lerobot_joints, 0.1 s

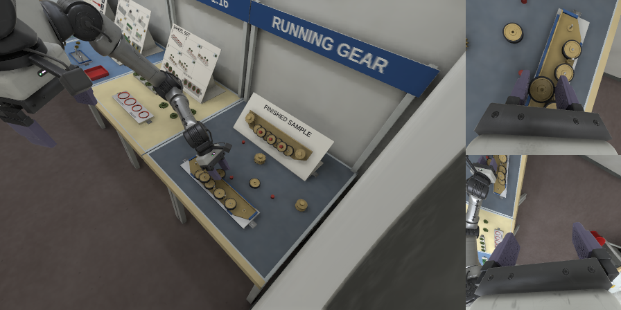R joints 109 11 -84 86 -72 97 46, 496 38 537, 2 6 -100, 51 -86 -4, 94. L joints 4 38 -17 102 14 -59 -143, 514 382 80, 64 12 -76, 18 -98 0, 46. Torso joints 460. Base. Camera 894 21 799, -44 48 -76, 70 71 5
{"right_j1.pos": 108.9, "right_j2.pos": 11.2, "right_j3.pos": -84.3, "right_j4.pos": 85.6, "right_j5.pos": -72.1, "right_j6.pos": 96.8, "right_j7.pos": 46.3, "right_grip.pos": 100, "left_j1.pos": 4.0, "left_j2.pos": 37.6, "left_j3.pos": -16.6, "left_j4.pos": 101.6, "left_j5.pos": 14.0, "left_j6.pos": -58.9, "left_j7.pos": -143.4, "left_grip.pos": 49, "t1.pos": 459.6, "forward.pos": 0.0, "left.pos": 0.0, "turn_left.pos": 0.0}

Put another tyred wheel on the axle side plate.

{"right_j1.pos": 108.9, "right_j2.pos": 11.2, "right_j3.pos": -84.2, "right_j4.pos": 85.6, "right_j5.pos": -72.1, "right_j6.pos": 96.8, "right_j7.pos": 46.4, "right_grip.pos": 100, "left_j1.pos": 7.3, "left_j2.pos": 35.0, "left_j3.pos": -19.6, "left_j4.pos": 101.1, "left_j5.pos": 13.6, "left_j6.pos": -60.2, "left_j7.pos": -145.2, "left_grip.pos": 37, "t1.pos": 458.9, "forward.pos": -0.1, "left.pos": 0.0, "turn_left.pos": 0.0}
